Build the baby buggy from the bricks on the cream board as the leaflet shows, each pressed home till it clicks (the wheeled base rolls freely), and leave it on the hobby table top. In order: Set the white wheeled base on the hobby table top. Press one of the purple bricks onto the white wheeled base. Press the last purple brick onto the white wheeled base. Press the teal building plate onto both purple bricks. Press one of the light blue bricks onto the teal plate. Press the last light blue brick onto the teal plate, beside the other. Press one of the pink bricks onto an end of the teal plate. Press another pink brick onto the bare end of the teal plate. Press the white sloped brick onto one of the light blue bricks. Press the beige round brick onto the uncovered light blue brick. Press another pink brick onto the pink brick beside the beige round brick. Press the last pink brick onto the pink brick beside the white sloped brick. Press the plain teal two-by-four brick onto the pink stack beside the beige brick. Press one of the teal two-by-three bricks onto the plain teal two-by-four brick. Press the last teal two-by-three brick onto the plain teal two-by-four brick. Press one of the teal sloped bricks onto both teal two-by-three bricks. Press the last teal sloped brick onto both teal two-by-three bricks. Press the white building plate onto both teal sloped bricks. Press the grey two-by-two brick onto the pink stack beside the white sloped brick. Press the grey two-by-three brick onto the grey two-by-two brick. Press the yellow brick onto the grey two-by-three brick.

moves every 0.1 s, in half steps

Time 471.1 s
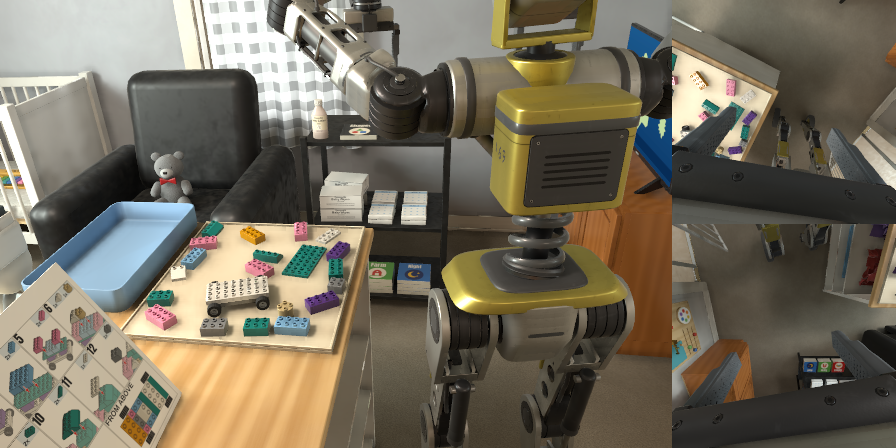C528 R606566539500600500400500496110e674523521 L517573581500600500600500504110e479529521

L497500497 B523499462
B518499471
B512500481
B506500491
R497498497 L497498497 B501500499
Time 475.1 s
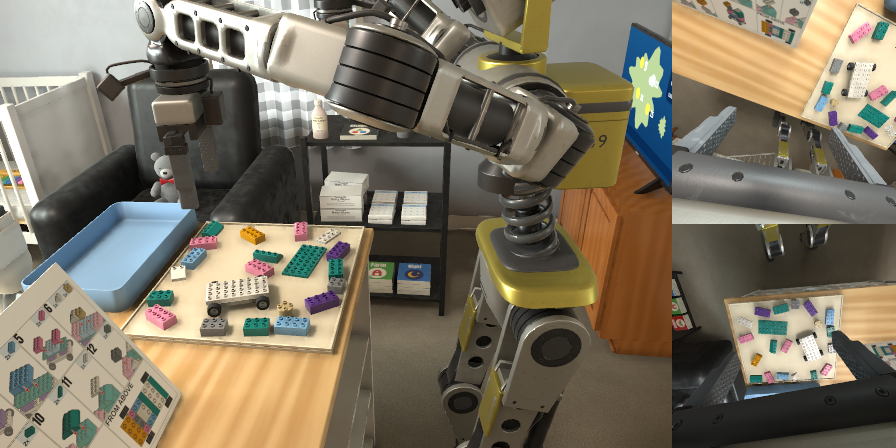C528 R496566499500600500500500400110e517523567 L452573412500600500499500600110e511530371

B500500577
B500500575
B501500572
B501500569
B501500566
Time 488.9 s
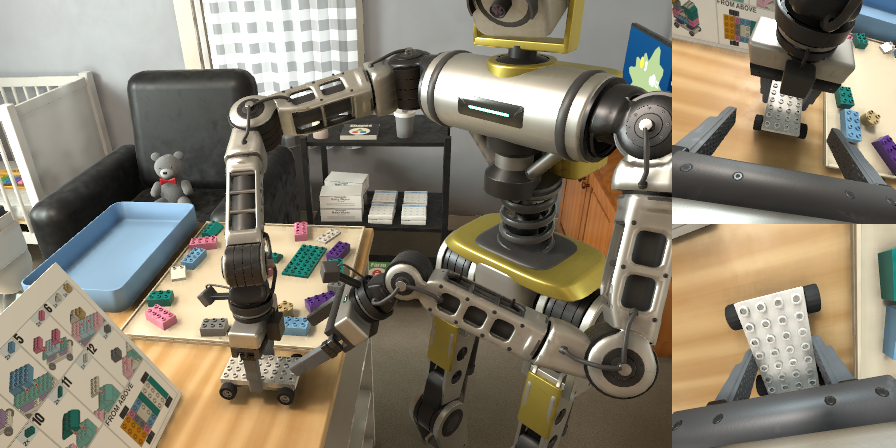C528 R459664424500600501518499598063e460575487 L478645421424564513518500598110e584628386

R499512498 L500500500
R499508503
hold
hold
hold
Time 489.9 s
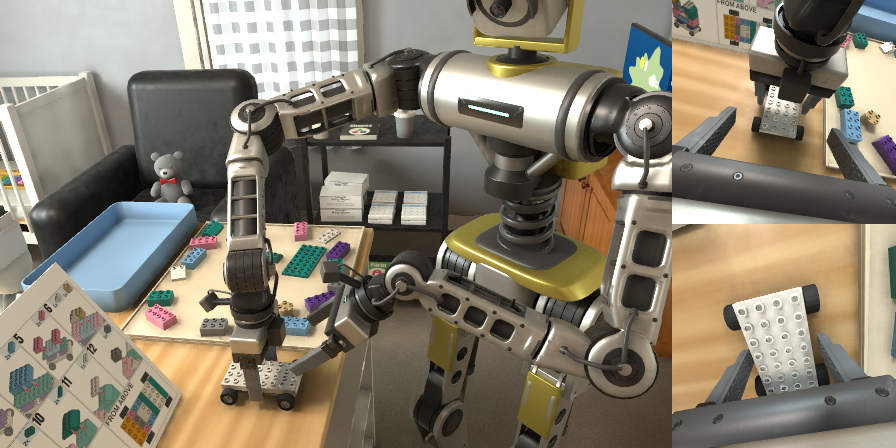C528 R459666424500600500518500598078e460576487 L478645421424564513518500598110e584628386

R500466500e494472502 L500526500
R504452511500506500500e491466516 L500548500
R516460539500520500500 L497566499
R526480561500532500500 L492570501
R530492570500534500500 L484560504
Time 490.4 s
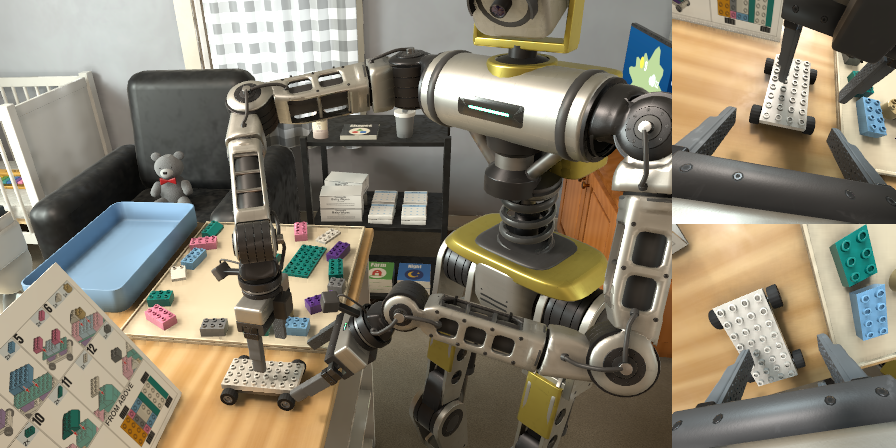C528 R463658433500600499534501594078e457570495 L477660421425564514518500598110e586630388

R532500569502534499500 L478546504
R531502567502536499500 L472536504
R530502570500538500500 L476528505
R531502572500540500500e504496564 L486514503
R533502573500540500500e508498563 L496504501499500498460
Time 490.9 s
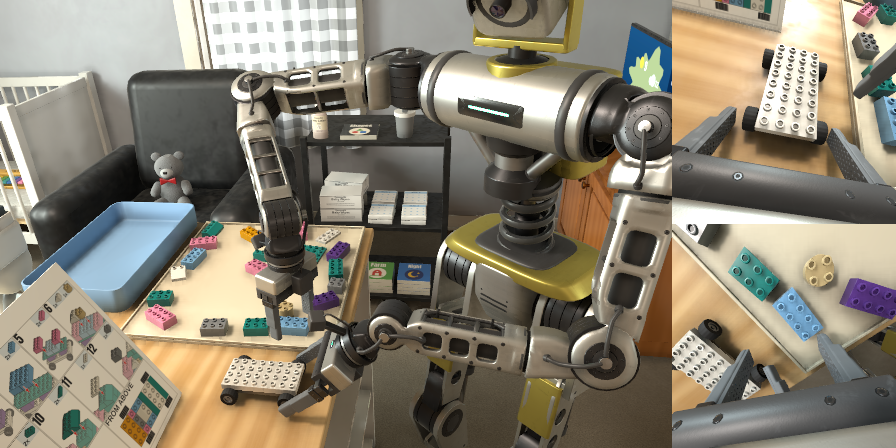C528 R471658452499600500564501577078e457569512 L471667421425564513518500598110e582630392

R533500573500540500500e511496566
R534502575501538497500e517506570
R533502573501538497500e524516578
R531502567500536500500
R524500553500528500500
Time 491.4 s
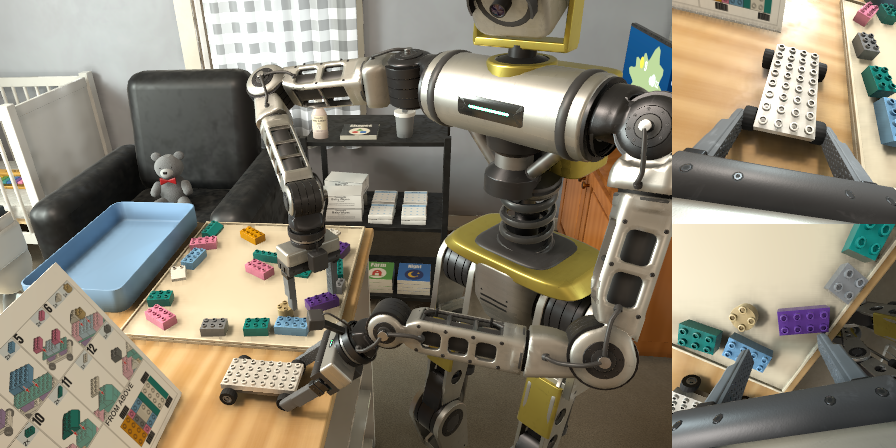C528 R480658471500600499586501551078e463571532 L471667422425565513518500598089e581630392

R519502540502522499500
R517502534502518499500e525520544
R512502527500512500500e527524543
R504500516500506500500e517516524
Re504504505
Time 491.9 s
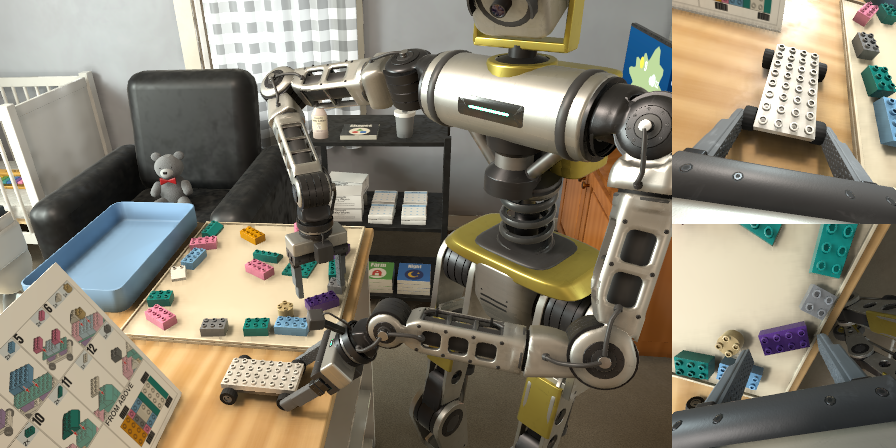C528 R483659477500600500591500541078e468574542 L471667422425565513518500598089e581630392

hold
hold
R500504500
R503518501
R503532501e503522497
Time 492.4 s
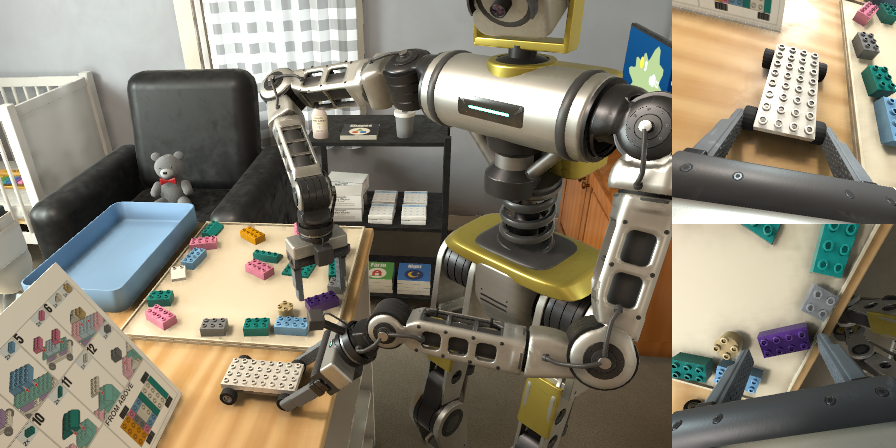C528 R483661478500600500591500541078e468575541 L471667422425565513518500598089e581630392

R501536502e504524499
R500532500e502522495
R499520498
R500508500
hold
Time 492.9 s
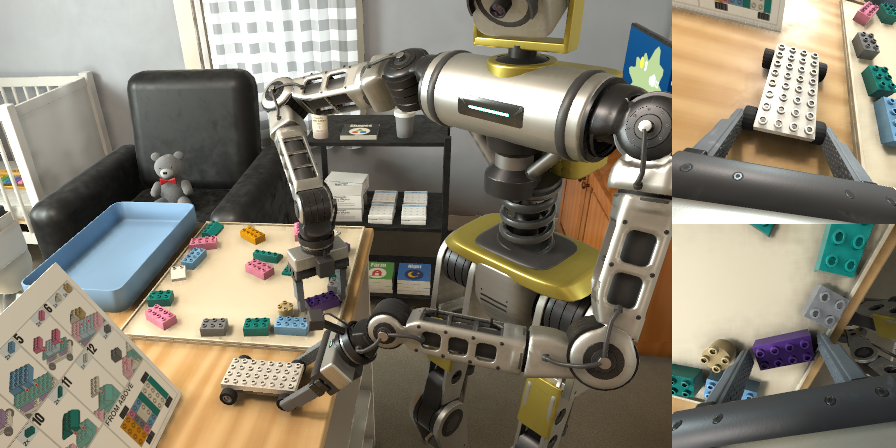C528 R483667478500600500591500541078e468579540 L471667422425565513518500598089e581630392

hold
R500500500500500500460
R500500500500500500460
R500500500500500500460
R500500500500500500490
R499496498500498500490
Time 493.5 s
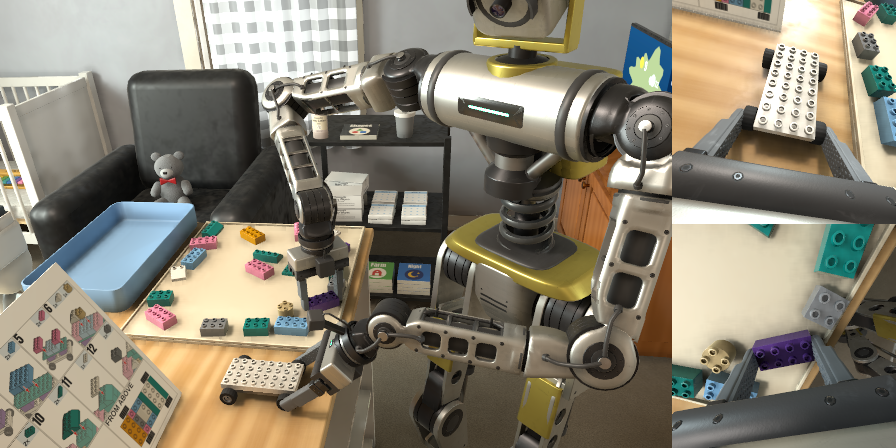C528 R483667478500600500591500541062e468579540 L471667422425565513518500598089e581630392

R497478492500488500490
R496460482500478500500
R492454467500476500500
R487460452500476500500
R482472439500470500500
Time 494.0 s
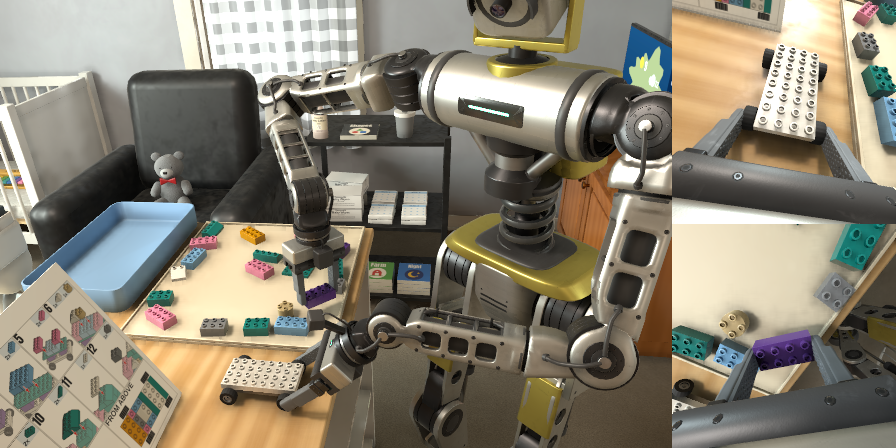C528 R481658471500600500583500556062e466577537 L471667422425565513518500598089e581630392

R479484431500466500500
R478490423500464500500
R477492419500464500500e476502422
R476490417500464500500
R476492417498464501500
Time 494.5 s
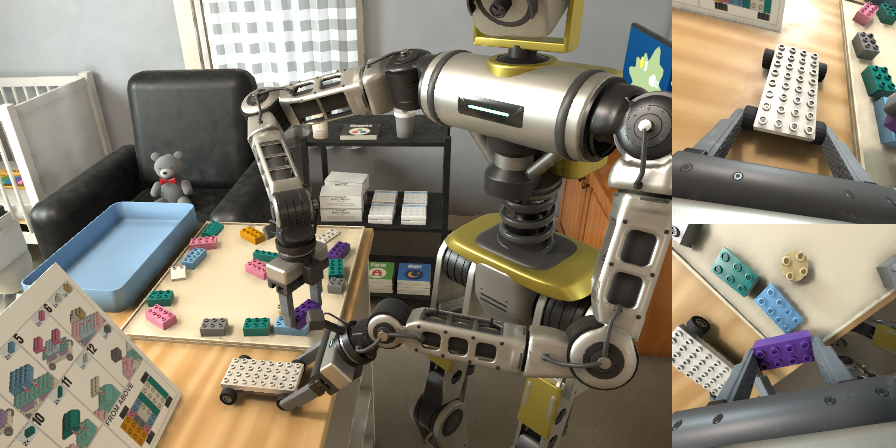C528 R475655451500600500560500580062e460579518 L471667422425565513518500598089e581630392

R476492417498462501500
R477494419500462500500
R477494421500466500500
R478498423498468501500
R480516435498468501500
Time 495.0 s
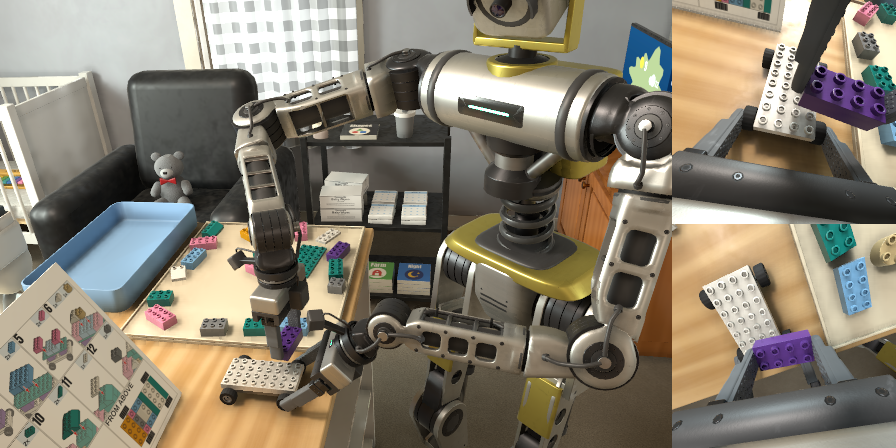C528 R469653429500600500531500595062e459580498 L471667422425565513518500598089e581630392

R484532450499472503500
R492526473501482502500
hold
hold
hold
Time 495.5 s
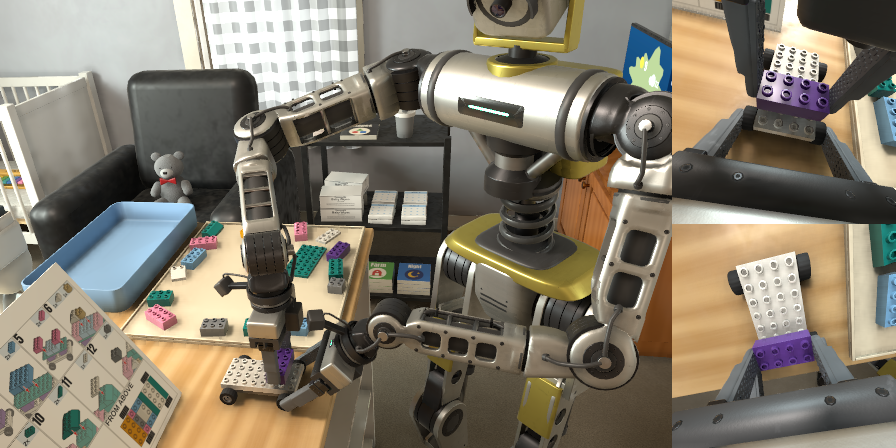C528 R467658422500600500517500598062e460582491 L471667422425565513518500598089e581630392

R498506501500502500500
R496512501500504500500
R498512501
R500508500
R502512499
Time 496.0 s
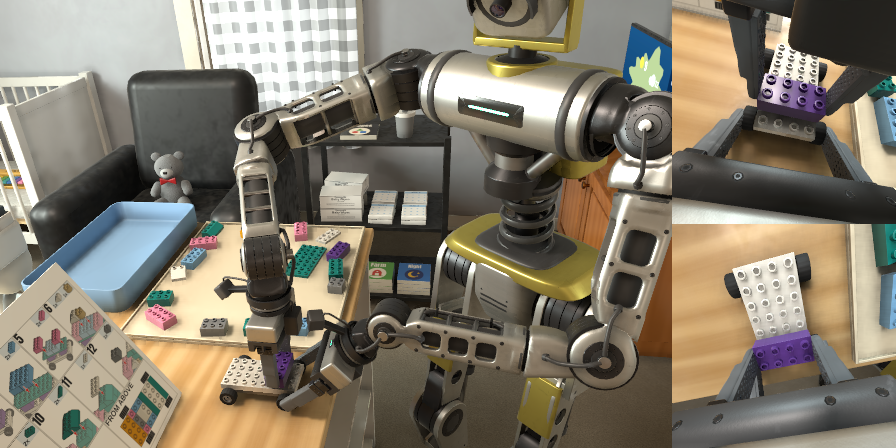C528 R467660422500600500519500598062e461583491 L471667422425565513518500598089e581630392

R501516502
R501524502
R501532502
R501534502
hold
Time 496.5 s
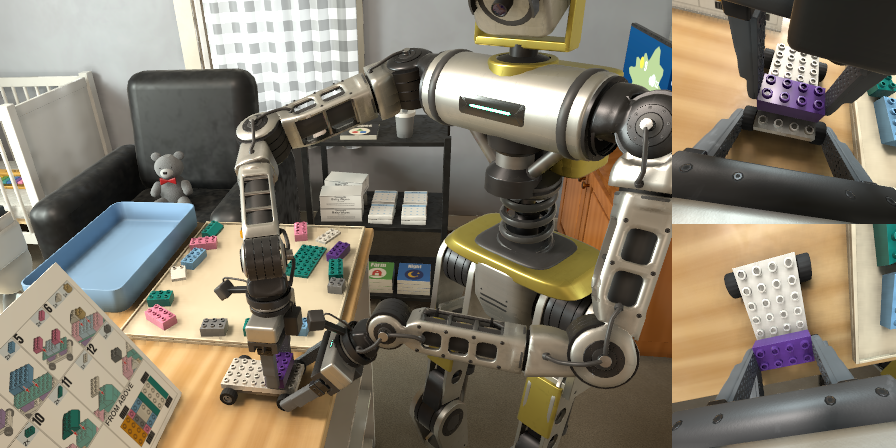C528 R467660422500600500519500598062e461583490 L471667422425565513518500598089e581630392

hold
R501516502
R501500502
R501490502
R501486502
R500490500
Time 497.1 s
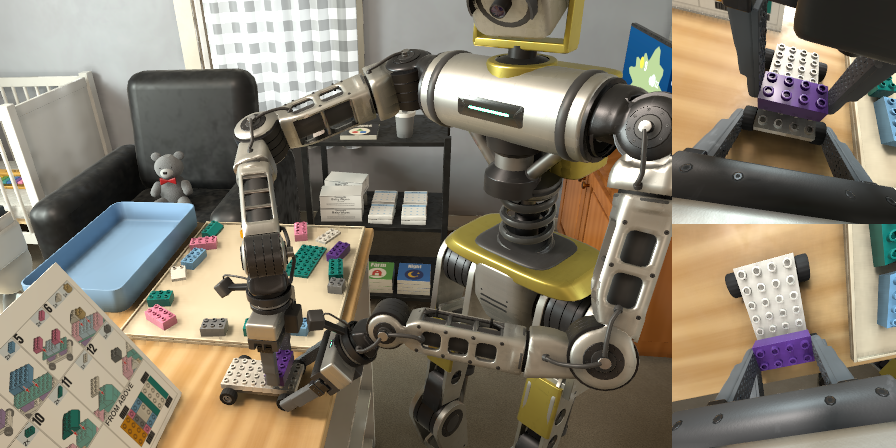C528 R467658422500600500519500598062e461583491 L471667422425565513518500598089e581630392

hold
hold
hold
R500504500
R500508500
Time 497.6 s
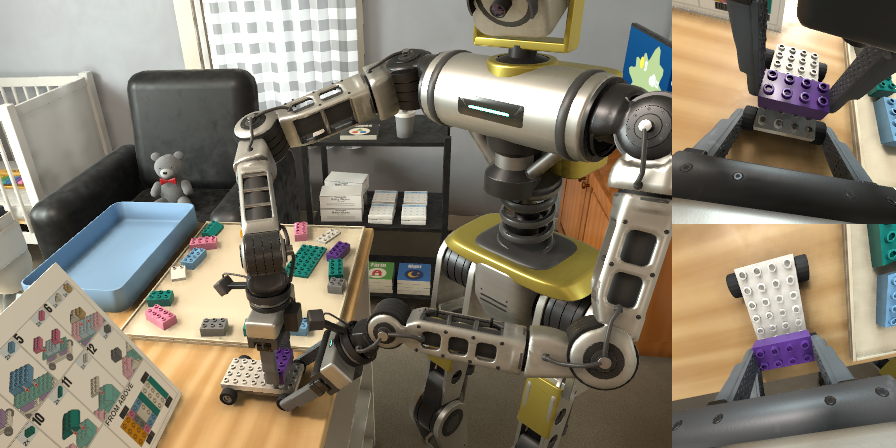C528 R467658422500600500519500598062e461583491 L471667422425565513518500598089e581630392

R502510499
R502510499
R500512500
R500516500
R500522500e502506495
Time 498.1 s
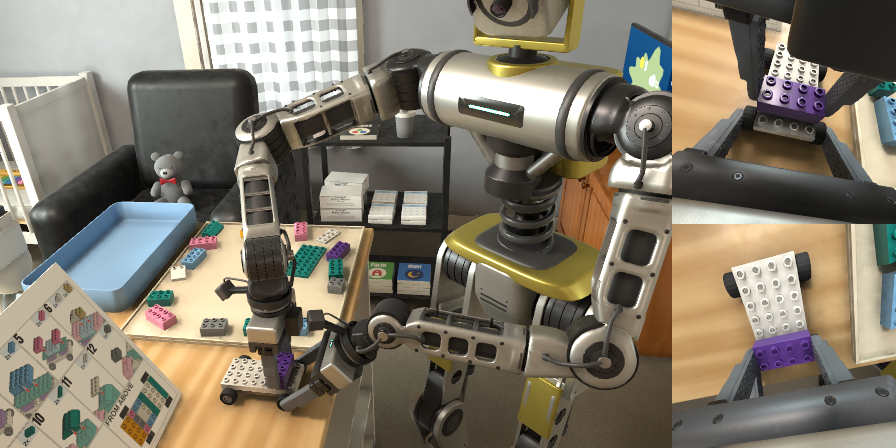C528 R467660422500600500519500598062e461584491 L471667422425565513518500598089e581630392

R500530500e502506495
hold
hold
hold
R498512501
R498502501
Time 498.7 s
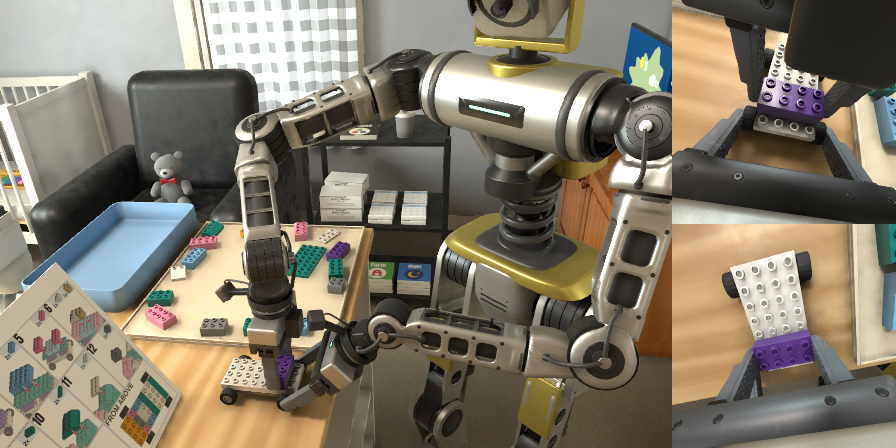C528 R467661422499600500519500598062e461583490 L471667422425565513518500598089e581630392

R498500501
R500500500499500498514
hold
R500500500
hold
R500494500
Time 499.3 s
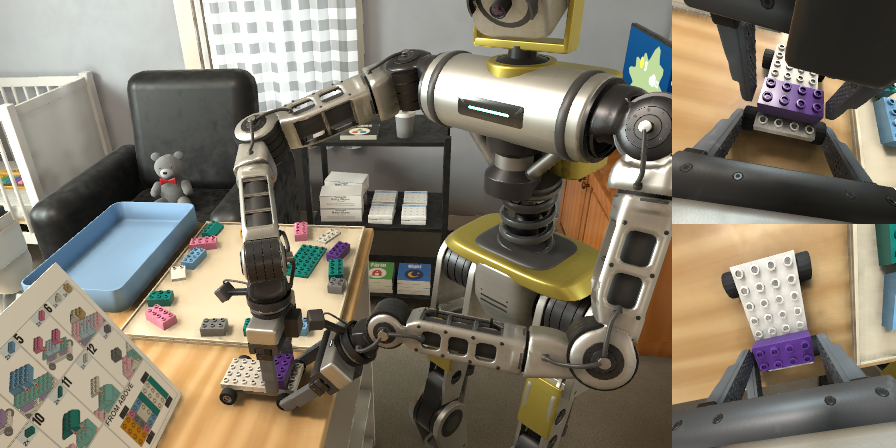C528 R467661422500600500519500598076e461583490 L471667422425565513518500598089e581630392

R501474502
R502454510500498500500
R510462539500488500500
R517482570500476500464
R520496589500468500500
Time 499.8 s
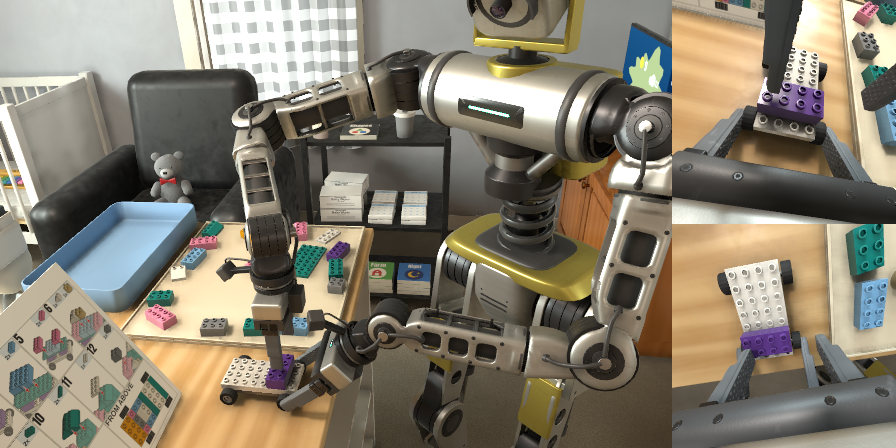C528 R469653430500600500510500599059e459579499 L471667422425565513518500598089e581630392

R521498592500464500500
R524500594500464500500
R526502593502466499500
R523504592502468499500
R522506590500470500500
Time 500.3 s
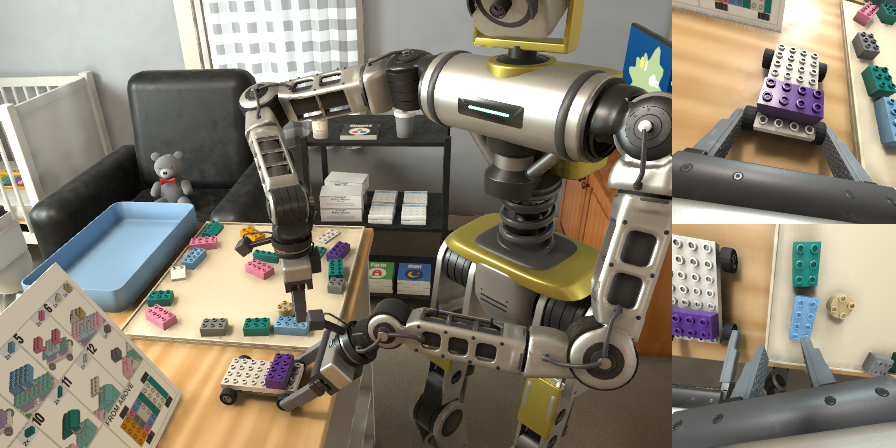C528 R475653455500600500479500598040e460576522 L471667422425565513518500598089e581630392

R522508596500468500500e527480584
R525508602502464499500
R526508606502462499500
R527508607500460500500
R527508607500460500500
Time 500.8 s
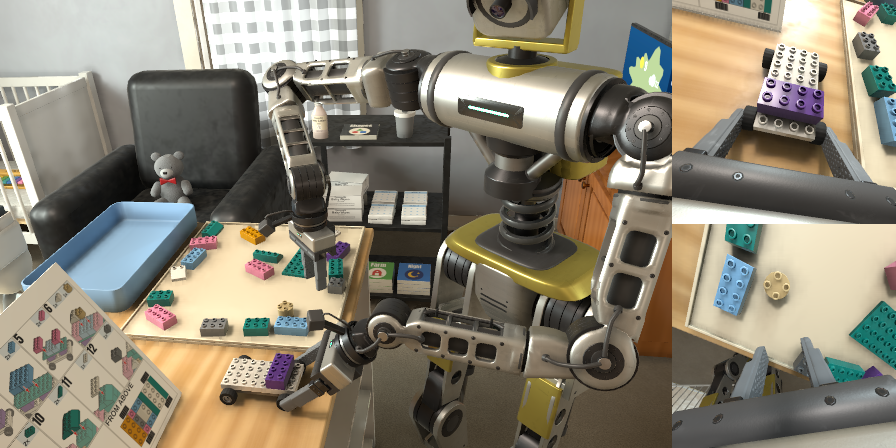C528 R481655482500600500448500585040e471570547 L471667422425565513518500598089e581630392

R527508607500462500500
R527510607502462499500
R527508607502460499500
R527508607500460500500
R523508604500462500500
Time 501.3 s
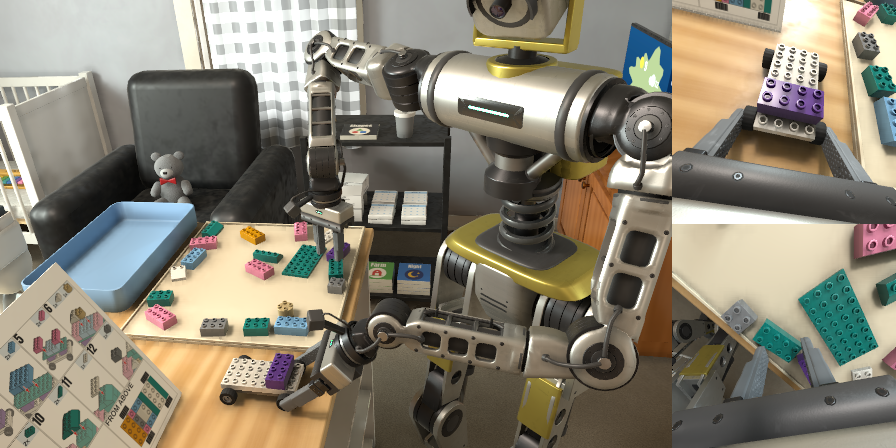C528 R488657511500600500421500561040e494559568 L471667422425565513518500598089e581630392

R521508592500468500500e578452533
R517506575500474500500e561460520
R511502543500484500500e532478507
hold
R500500500
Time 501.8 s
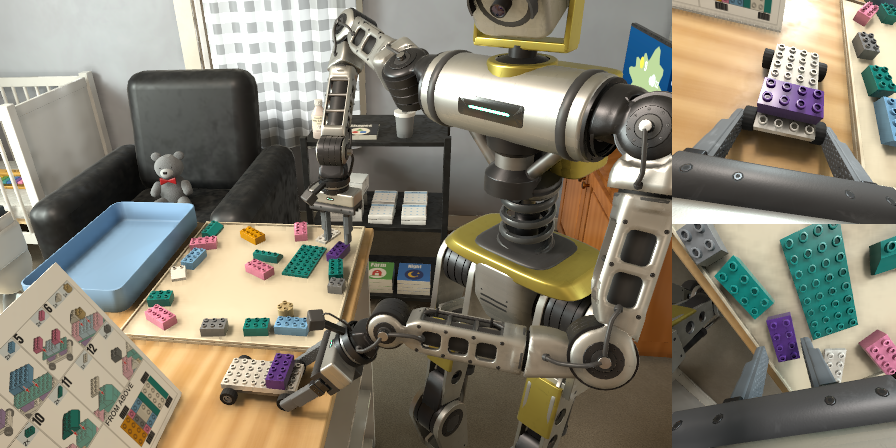C528 R492659526500600499411500545040e507551573 L471667422425565513518500598089e581630392

hold
hold
hold
hold
R499518498
R499536498
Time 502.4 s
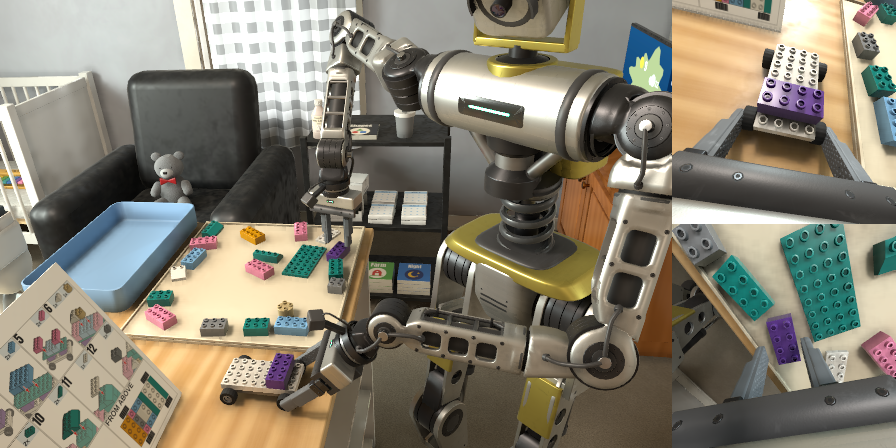C528 R492661526500600500411500545040e506552573 L471667422425565513518500598089e581630392

R497542499 L500500500
R498534501
R500520500
hold
R500502500
hold
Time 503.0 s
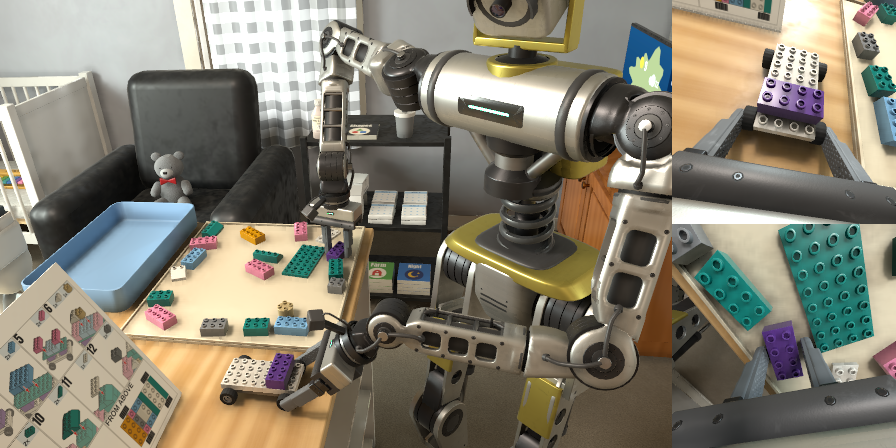C528 R491667526500600500411500545040e500556571 L471667422425565513518500598089e581630392

R500500500500500500460
hold
hold
hold
R500486500
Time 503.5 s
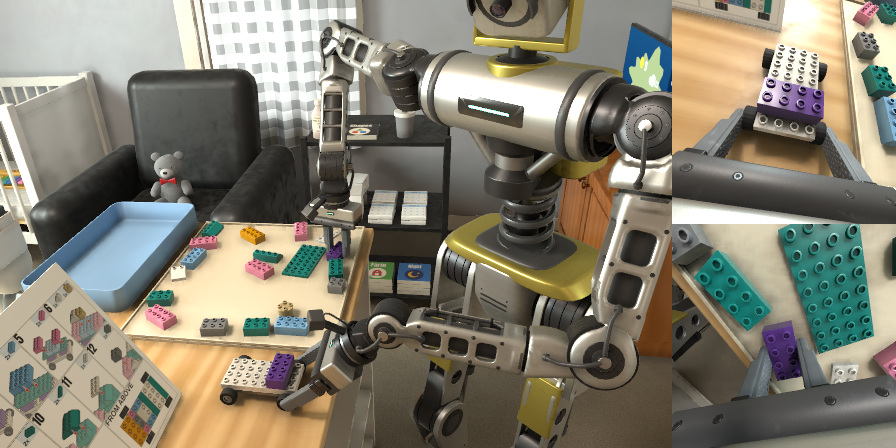C528 R491667526500600500411500545030e500556571 L471667422425565513518500598089e581630392

R500462500
R494450485
R483454459502498499500
R473470431502494499500
R463486411500492500500
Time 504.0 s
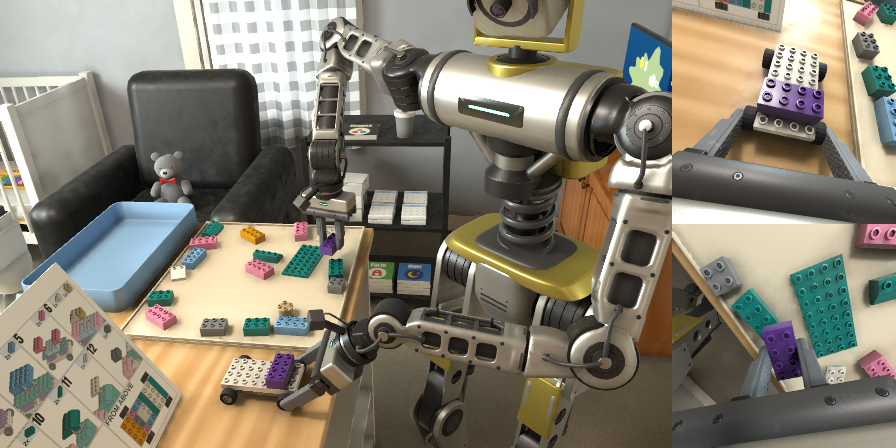C528 R487657516500600500410500543030e500555571 L471667422425565513518500598089e581630392

R459496400500492500500
R458500398500492500500
R458500398498492501500
R459500400498492501500
R459500400498492501500
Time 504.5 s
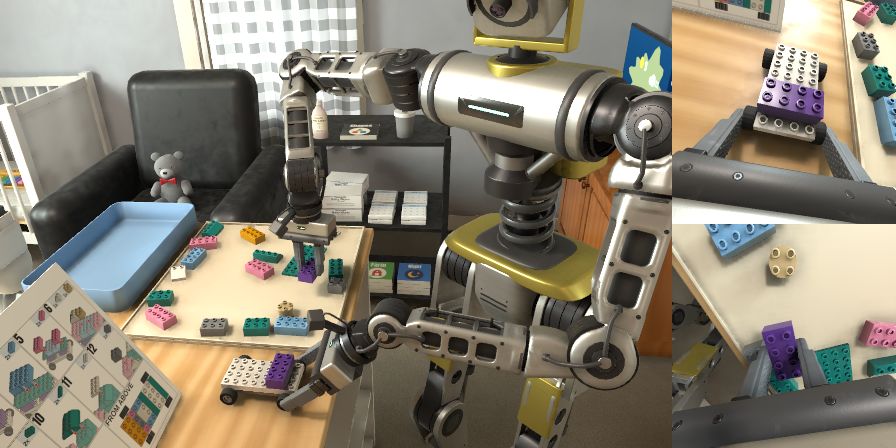C528 R476657489500600500407500536030e478568555 L471667422425565513518500598089e581630392

R458500398500492500500e431526410
R458500398500492500500
R459500400501492502500
R461500399498492501500
R459500400498492501500
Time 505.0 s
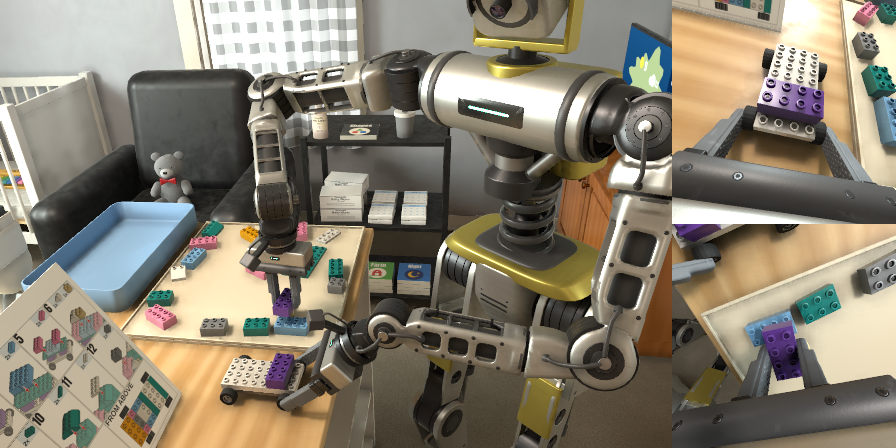C528 R466657462500600500404500529030e463574531 L471667422425565513518500598089e581630392

R459500400500492500500
R459500400500492500500
R459500400498492501500
R459500400499492503500
R462502407499492503500e499506404
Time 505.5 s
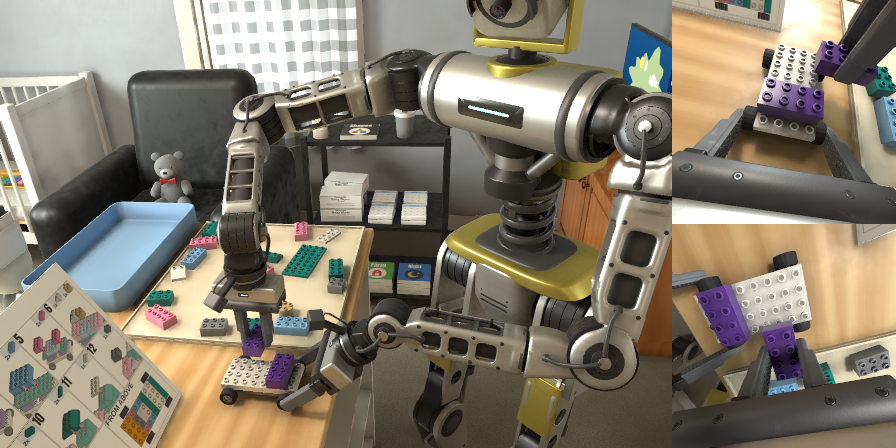C528 R455657435500600500402500522030e458578505 L471667422425565513518500598089e581630392

R467506421500494500500
R476508447498496501500
R491506476
hold
hold
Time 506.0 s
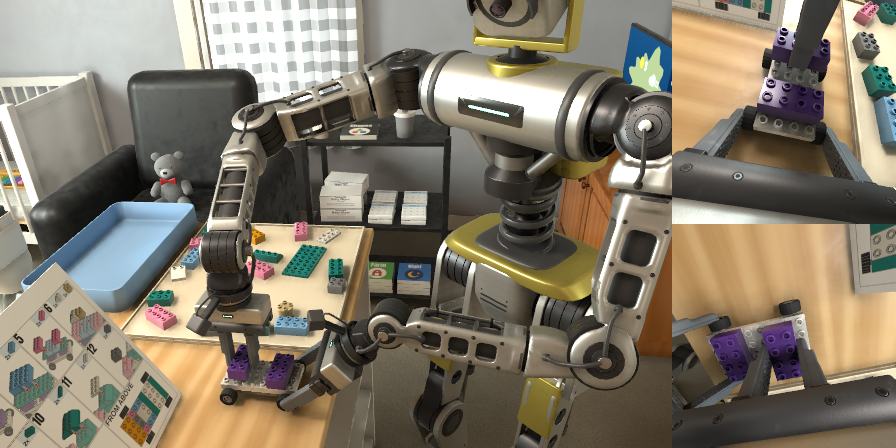C528 R451658425500600499402500519030e459579493 L471667422425565513518500598089e581630392

R500508500
R500514500
R500512500
R500508500
R500512500
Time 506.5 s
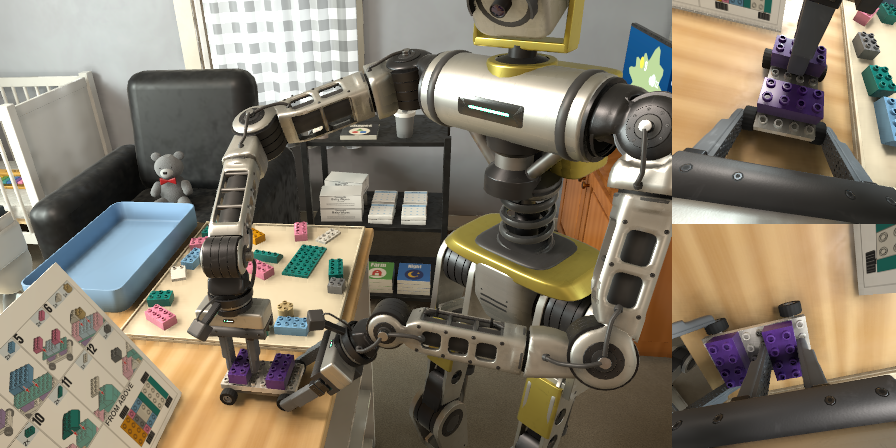C528 R451660425500600499402500519030e460580493 L471667422425565513518500598089e581630392

R500516500502502499500
R500524500
R500532500
R498532501
hold
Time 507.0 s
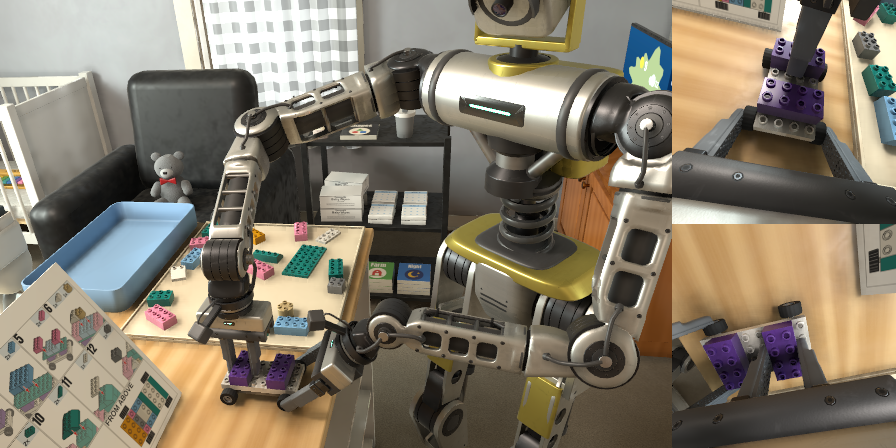C528 R451661425500600500402500520030e460581492 L471667421425565513518500598089e581630392

hold
hold
R498514501
R498502501
R500500500
R500500500500500500514
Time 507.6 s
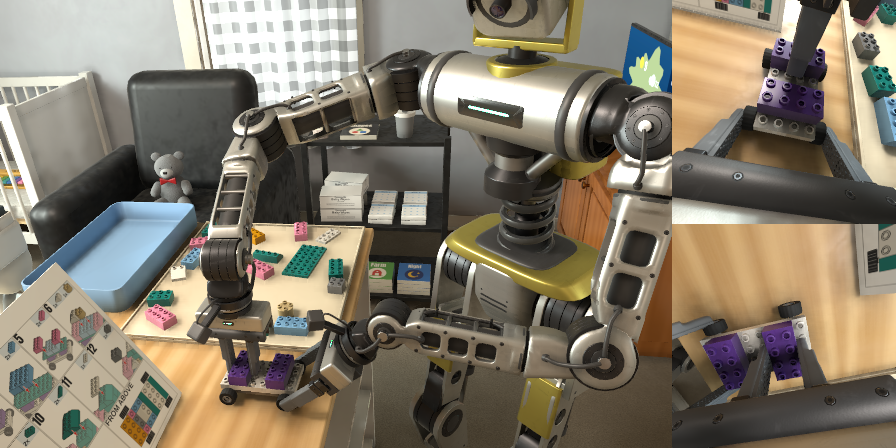C528 R451661425500600500402500520030e460581492 L471667421425565513518500598089e581630392

hold
R500500500
hold
R501496502
R503476508
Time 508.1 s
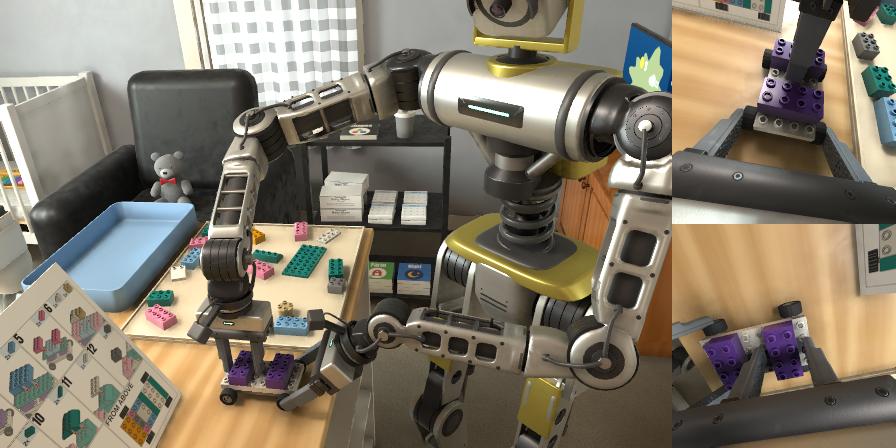C528 R451661425500600500402500520044e460581492 L471667421425565513518500598089e581630392

R504458518500502500500
R508460546500504500500
R515474575500504500528
R519492593500504500500
R522502601
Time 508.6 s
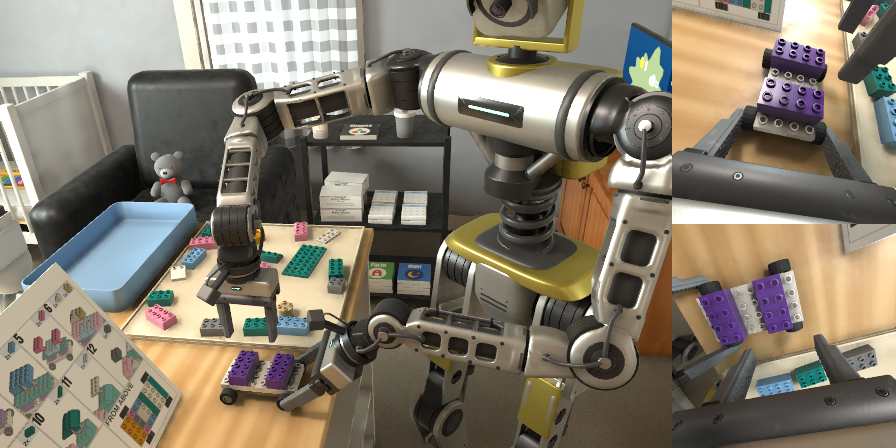C528 R454653440500600500403500522072e458576508 L471667422425565513518500598089e581630392

R523508604502504499500
R523508604
R523508604500504500500
R523506604500504500500
R523506604499504498500
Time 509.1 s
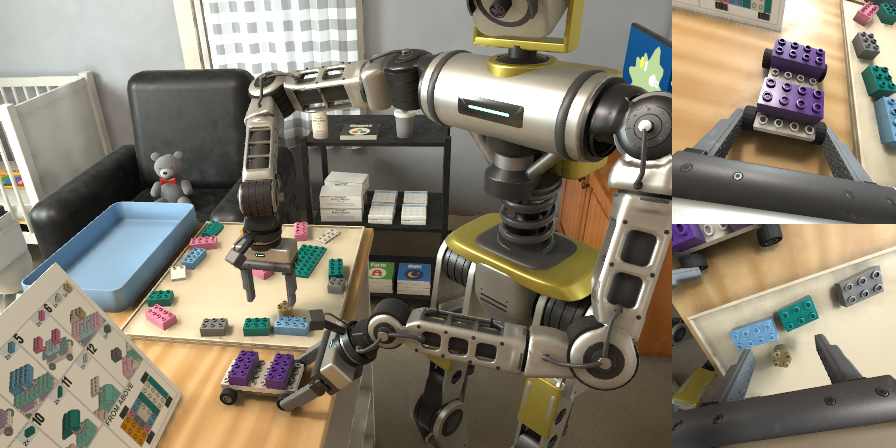C528 R460655468499600500403499526072e464573534 L471667422425565513518500598089e581630392

R523508604501504497500
R521508605502504499500
R523508604500504500500
R523506602500504500500
R523506602
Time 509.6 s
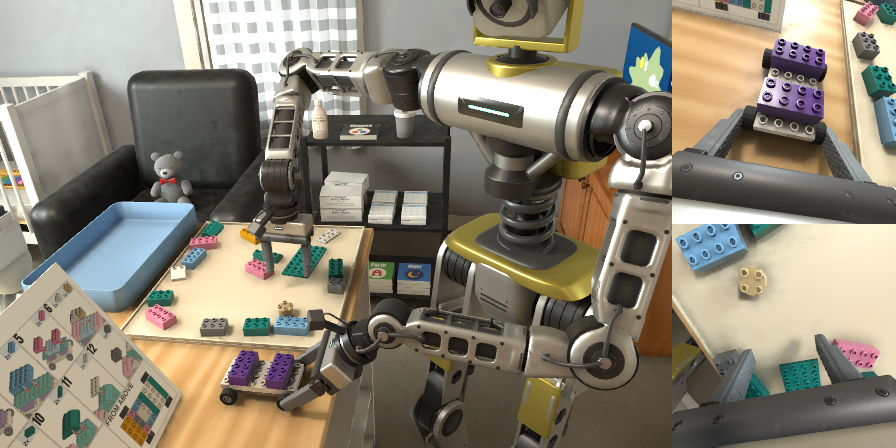C528 R466657495500600500404500529072e479567557 L471667422425565513518500598089e581630392

R523508602502504499500
R522508601e574468556
R519506587500504500500
R514504567
R508502540
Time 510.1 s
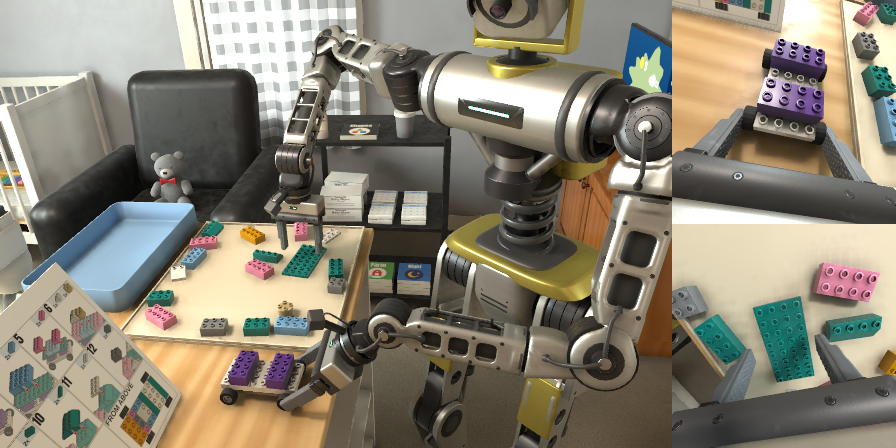C528 R471659519500600500405500532072e497558570 L471667422425565513518500598089e581630392

hold
hold
R500500500
R500500500
R500502500
R500518500
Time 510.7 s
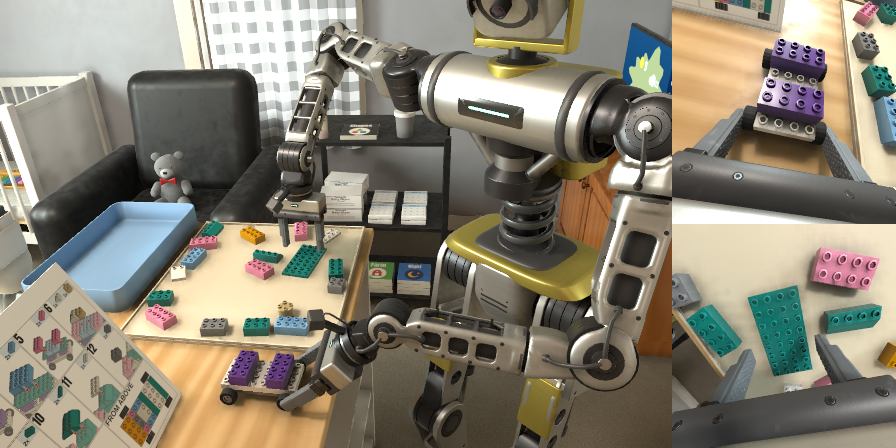C528 R472659521500600500405500532072e498558570 L471667422425565513518500598089e581630392

R500534500
R500536500
R500532500
R500520500
R500508500500500500460
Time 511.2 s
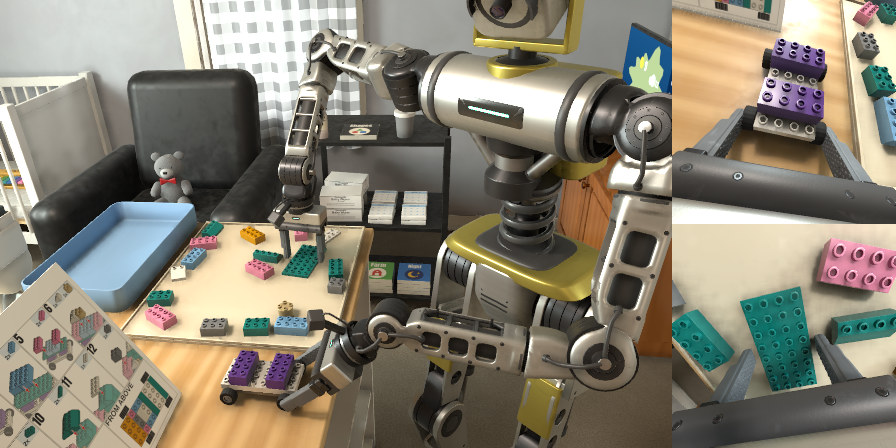C528 R472667521500600500405500532072e493560567 L471667422425565513518500598089e581630392

R500500500500500500460
R502500499500500500460
R500500500500500500490
R501496496500502500490
R497478486500512500490
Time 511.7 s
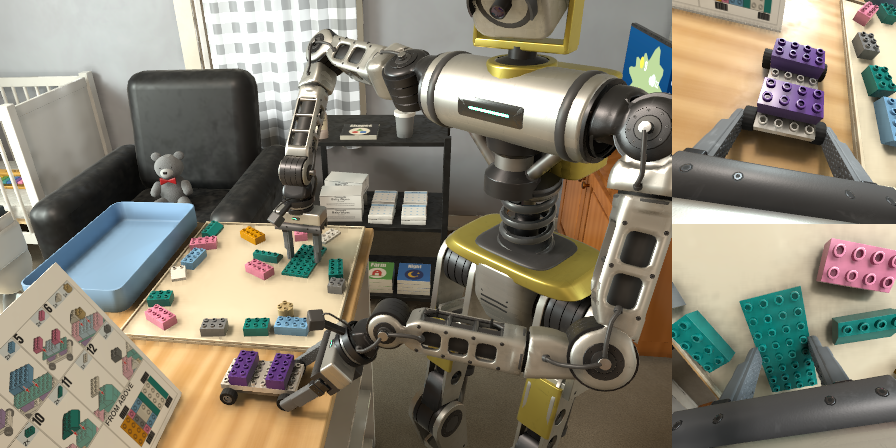C528 R472666521500600500406500533056e493560567 L471667422425565513518500598089e581630392

R495458470500524500500
R491456441500534500500
R490462414500538500500
R486474397500544500500
R486482392500548500500
